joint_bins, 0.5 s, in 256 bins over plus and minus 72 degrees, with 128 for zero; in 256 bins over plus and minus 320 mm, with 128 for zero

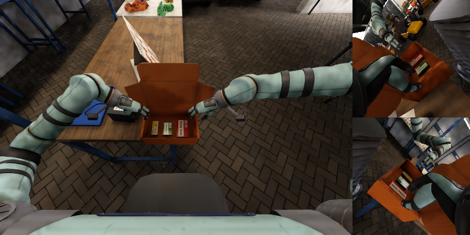R joints 94 70 -100 121 -66 28 127, 395 -90 911, 0 14 -99, 1 99 14, 29, tips 13 18 104, 18 60 105, 4 60 105. L joints 34 53 -21 119 119 -90 -13, 397 149 913, 1 -14 -99, 1 99 -14, 28, tips 13 -19 104, 18 -59 105, 4 -61 105. Torso joints 227. Base. Head 0 50. Camera 142 0 1336, 52 0 -86, 0 -100 0

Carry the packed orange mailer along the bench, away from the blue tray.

123 126 127 125 128 125 125 93 128 128 128 128 128 128 128 128 128 124 124 126 125 123 130 123 92 128 128 128 128 128 128 128 128 128 128 128 128 128 128 128
